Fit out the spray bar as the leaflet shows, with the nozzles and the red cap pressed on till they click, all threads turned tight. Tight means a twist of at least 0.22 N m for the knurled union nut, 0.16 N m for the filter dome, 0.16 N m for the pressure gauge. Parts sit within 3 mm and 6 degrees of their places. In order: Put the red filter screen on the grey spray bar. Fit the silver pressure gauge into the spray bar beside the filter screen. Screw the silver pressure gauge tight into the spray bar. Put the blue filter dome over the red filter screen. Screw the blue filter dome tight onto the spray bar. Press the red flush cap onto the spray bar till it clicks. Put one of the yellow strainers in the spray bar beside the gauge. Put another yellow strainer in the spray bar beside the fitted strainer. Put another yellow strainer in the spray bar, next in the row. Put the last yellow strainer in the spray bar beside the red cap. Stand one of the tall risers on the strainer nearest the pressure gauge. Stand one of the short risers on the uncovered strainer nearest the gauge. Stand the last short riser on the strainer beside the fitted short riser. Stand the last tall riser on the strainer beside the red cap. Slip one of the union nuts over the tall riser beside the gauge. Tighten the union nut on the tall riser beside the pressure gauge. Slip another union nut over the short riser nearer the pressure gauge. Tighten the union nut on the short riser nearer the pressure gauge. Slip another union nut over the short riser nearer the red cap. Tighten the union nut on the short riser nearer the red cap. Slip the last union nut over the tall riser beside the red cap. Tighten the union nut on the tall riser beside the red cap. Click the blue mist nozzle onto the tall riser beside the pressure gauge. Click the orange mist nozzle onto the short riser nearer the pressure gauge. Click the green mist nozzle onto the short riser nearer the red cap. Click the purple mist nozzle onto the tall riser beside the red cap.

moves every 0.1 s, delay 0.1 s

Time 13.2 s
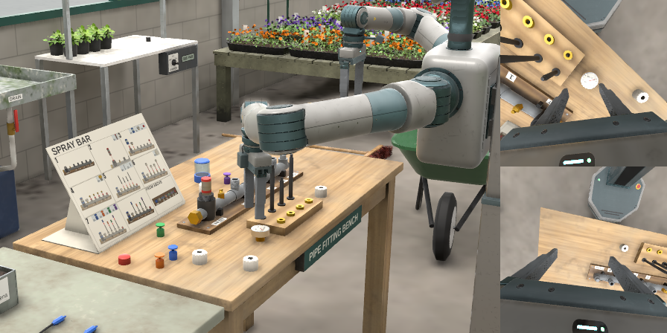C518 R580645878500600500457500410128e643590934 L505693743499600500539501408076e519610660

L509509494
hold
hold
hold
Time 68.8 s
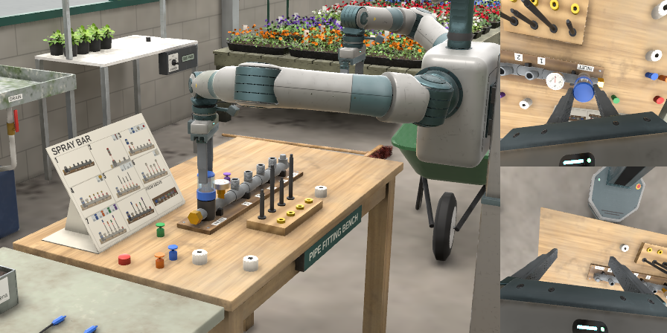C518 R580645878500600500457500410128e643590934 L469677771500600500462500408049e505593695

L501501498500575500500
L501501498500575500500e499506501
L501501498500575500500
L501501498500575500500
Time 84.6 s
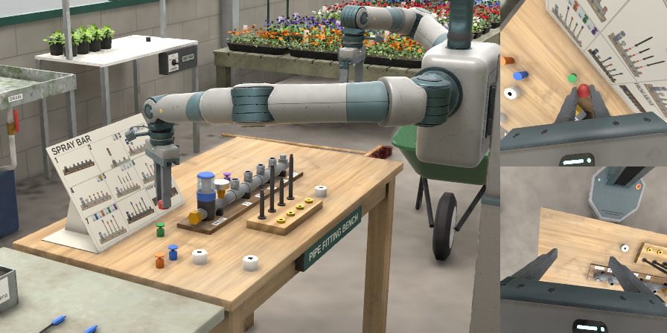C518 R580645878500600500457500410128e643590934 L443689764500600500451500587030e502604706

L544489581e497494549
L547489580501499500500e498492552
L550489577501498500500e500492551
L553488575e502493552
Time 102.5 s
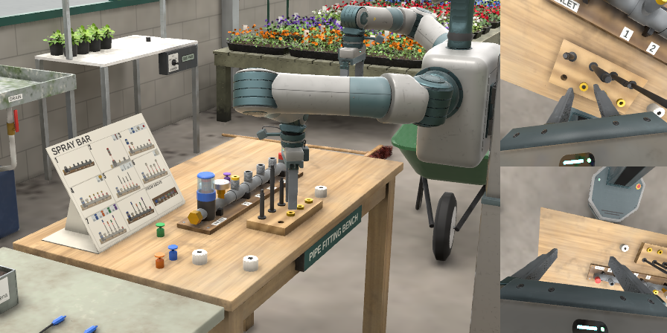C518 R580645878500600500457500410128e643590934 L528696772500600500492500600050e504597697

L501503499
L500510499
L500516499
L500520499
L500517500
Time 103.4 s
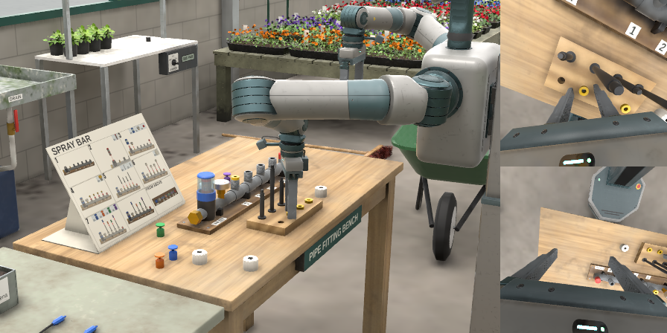C518 R580645878500600500457500410128e643590934 L528703772500600500492500600032e503602698

L501499499500500500477
hold
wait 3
L501492499
L501482500
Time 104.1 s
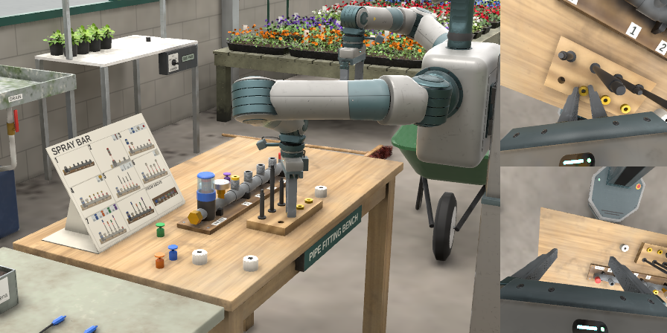C518 R580645878500600500457500410128e643590934 L528703772500600500492500600023e503602698

L501464500e503475497
L501447502e505463496
L500430505
L499421510
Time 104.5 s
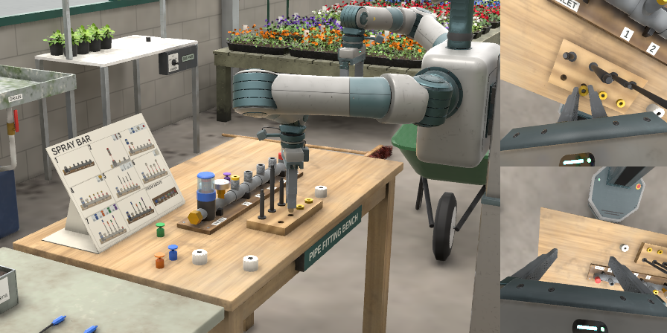C518 R580645878500600500457500410128e643590934 L528688773500600501492499600023e505592696

L494419519
L488425528e507457516
L480443541e503466532
L472464551
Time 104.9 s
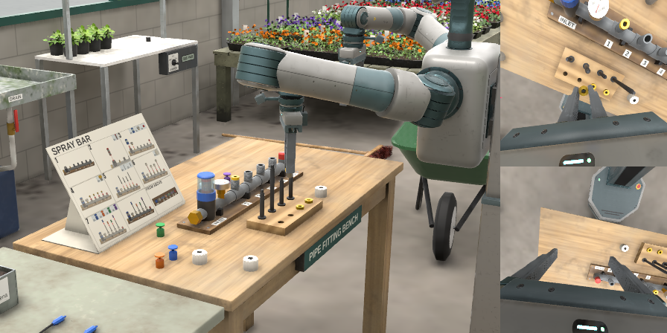C518 R580645878500600500457500410128e643590934 L525666779500600500492500600023e507577700

L465491561
L460512565
L458528567e492521566
L457536567
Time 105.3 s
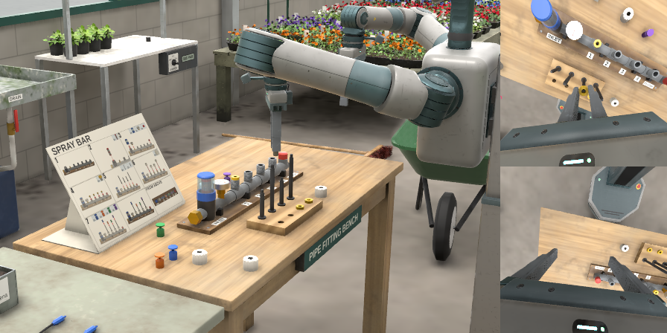C518 R580645878500600500457500410128e643590934 L512664801502600499492501600023e505579718

L460539562
L464538554
L473532540
L482524526
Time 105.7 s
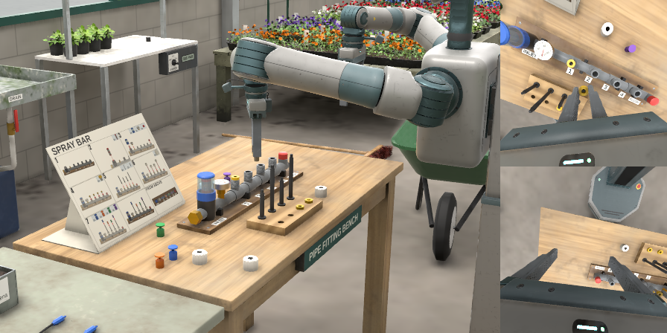C518 R580645878500600500457500410128e643590934 L501675818502600499492501600023e504588737

L490515513
hold
hold
hold
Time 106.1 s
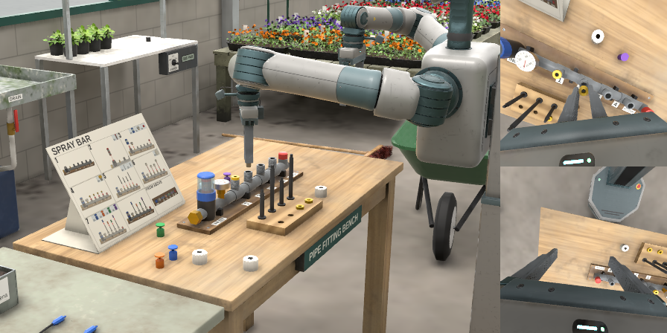C518 R580645878500600500457500410128e643590934 L498680823500600500492500600023e504591740

hold
hold
L500502499
L500506499
L500509499
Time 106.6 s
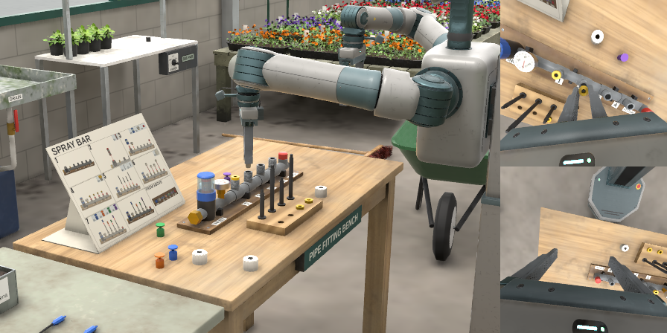C518 R580645878500600500457500410128e643590934 L497680823500600500492500600023e504592741

L500510499e500505504
L501512499
L501513499
L501513499
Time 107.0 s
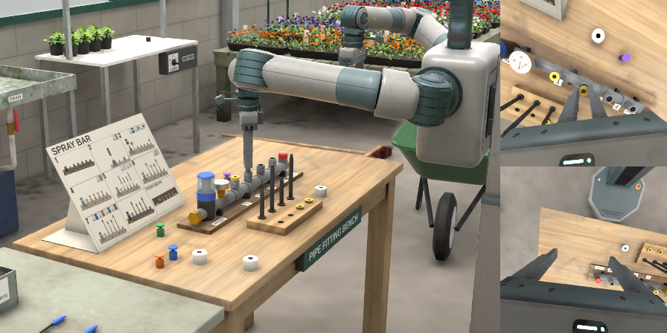C518 R580645878500600500457500410128e643590934 L497684823500600500492500600023e504594741

L500512498
hold
hold
L501500499
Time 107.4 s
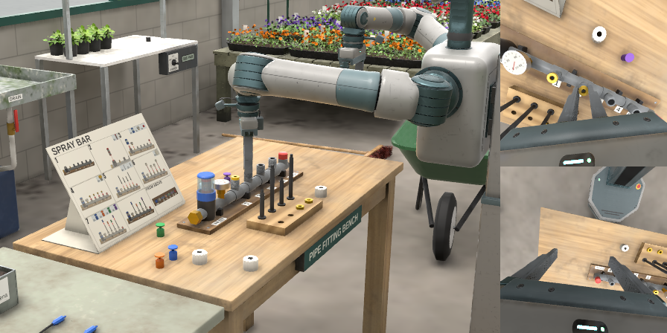C518 R580645878500600500457500410128e643590934 L497688823500600500492500600023e503596741

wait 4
L500500499
hold
hold
L500501499500500500527
hold
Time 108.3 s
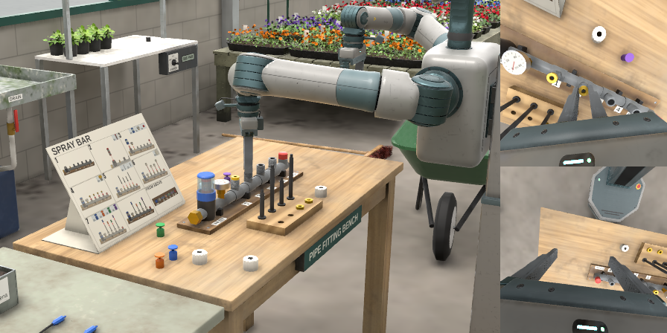C518 R580645878500600500457500410128e643590934 L497688823500600500492500600038e503596742

hold
hold
L501494498
L501488498
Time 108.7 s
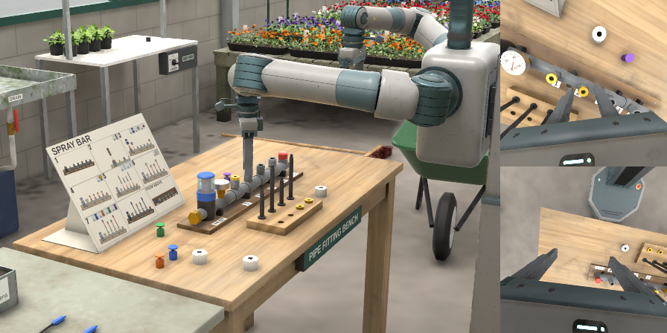C518 R580645878500600500457500410128e643590934 L497688823500600500492500600050e503596742

L505476493500502501500
L513463485500505500500e501475485
L523452473500508500500
L533445461500510500500
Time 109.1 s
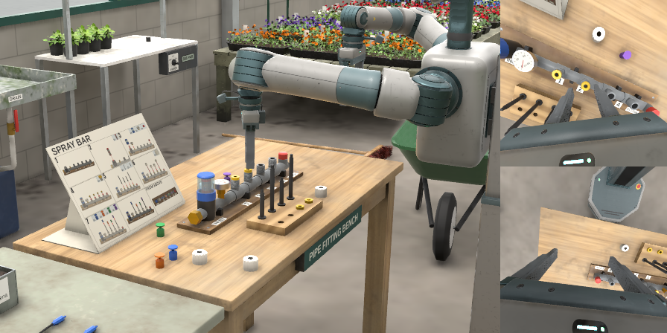C518 R580645878500600500457500410128e643590934 L500678820500600500496500600050e504589737

L541444452500511500500
L545445447500512500500e505465450
L547456446500513499500e506472451
L547472447499514499500e506480456
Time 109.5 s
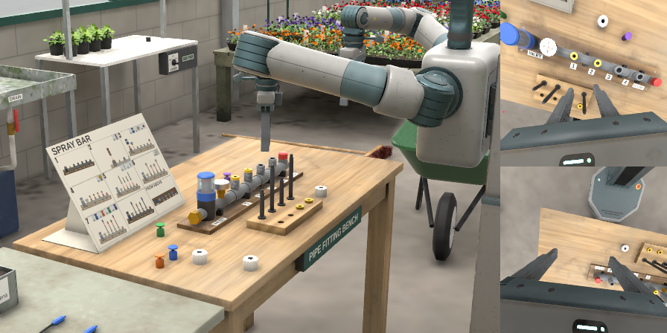C518 R580645878500600500457500410128e643590934 L514661805499600501509499600050e505577721

L546497451499515499500e503495465
L542524457499516499500
L537549465499516499500
L530567472499516499500
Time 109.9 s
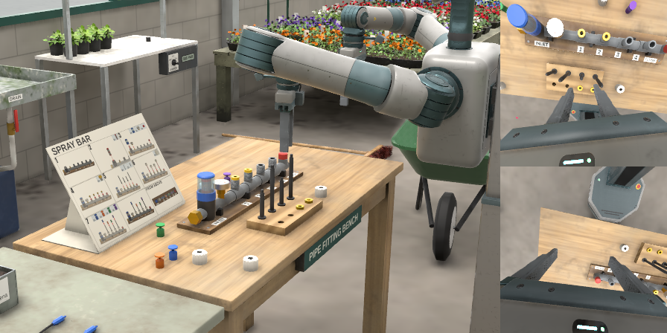C518 R580645878500600500457500410128e643590934 L528665791499600501526500597050e505578711

L524574480499514499500e489546504
L519573487500512499500e491546509
L514562492500509499500
L510546495500507500500
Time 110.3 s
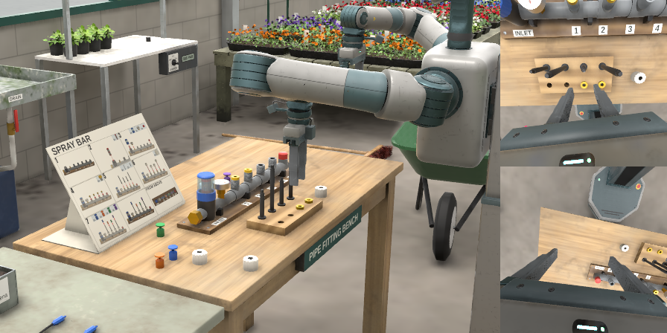C518 R580645878500600500457500410128e643590934 L534688786500600500539500592050e502593713

L506529496
hold
hold
hold
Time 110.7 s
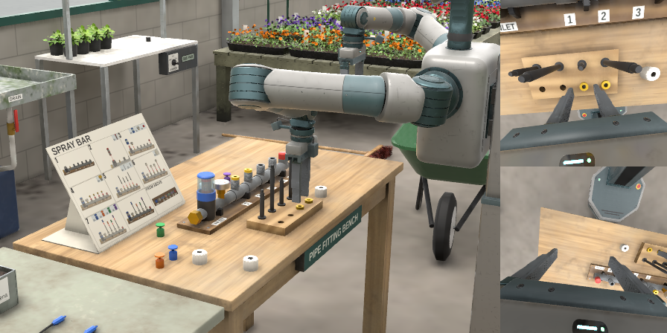C518 R580645878500600500457500410128e643590934 L536696785500600500543500591050e501598714

hold
L500506500
L500513500
L500519500
L500520499
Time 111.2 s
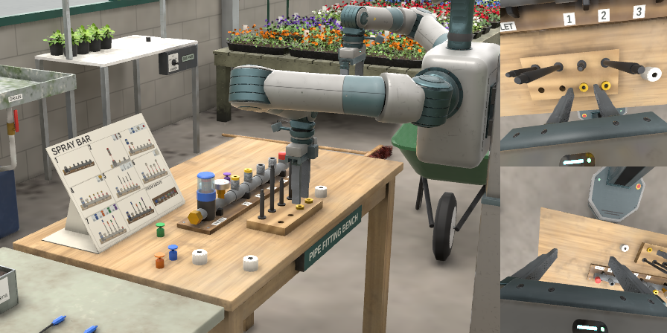C518 R580645878500600500457500410128e643590934 L535698785500600500543500591050e501600715

L500514499
L501507499501500500460
L501502499501500500460
L501500499501500500460
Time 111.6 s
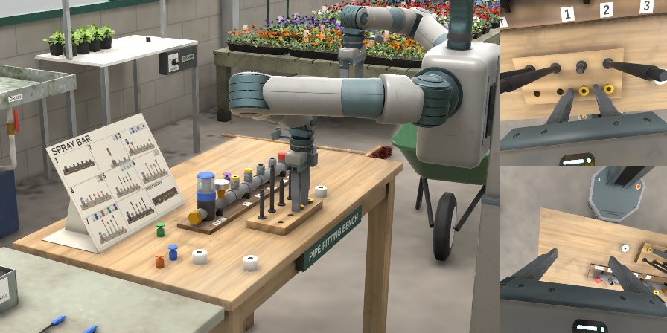C518 R580645878500600500457500410128e643590934 L535703785500600500543500591050e501603715

L500499499500500500500
hold
L500499500500500500462
hold
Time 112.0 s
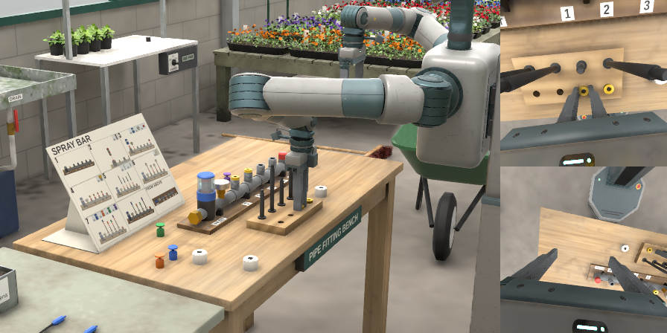C518 R580645878500600500457500410128e643590934 L535703785500600500542500591023e501603715

hold
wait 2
L501493499
L501484499
L500468499
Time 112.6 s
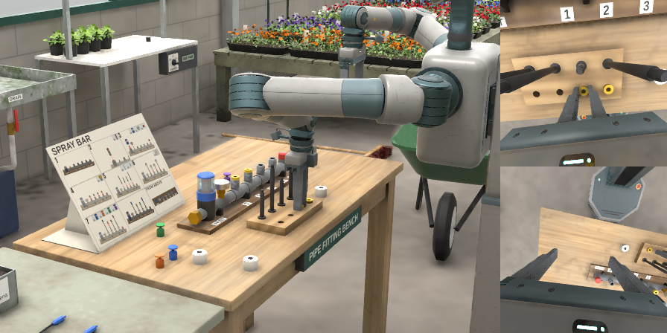C518 R580645878500600500457500410128e643590934 L535702785500600500543500591023e501602714

L499452499
L498436501e506455492
L496426504e509448493
L492421510
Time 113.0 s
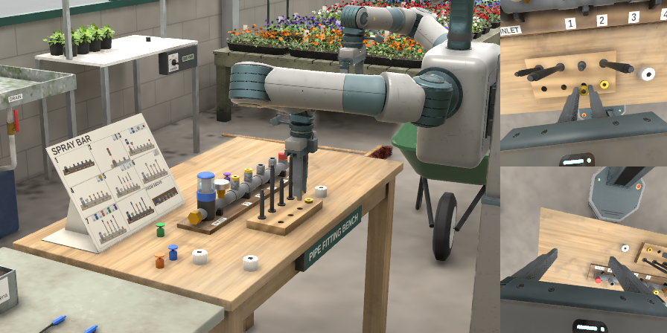C518 R580645878500600500457500410128e643590934 L535686786500600501542499591023e503589711

L489422517
L485433528
L480448538
L475471551e503487541
